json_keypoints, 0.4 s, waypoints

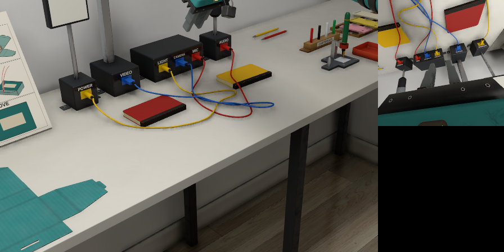R 829 -99 214, 57 5 -82, -8 100 1, 27. Camera -158 626 600, 72 -51 -48, -59 -80 -3
{"arm": {"points": [760.8, -105.9, 312.6, 830.8, -122.9, 213.9, 827.3, -76.1, 214.5]}}

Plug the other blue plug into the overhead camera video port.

{"arm": {"points": [757.9, -109.1, 316.8, 827.9, -126.3, 218.1, 824.5, -79.5, 218.6]}}
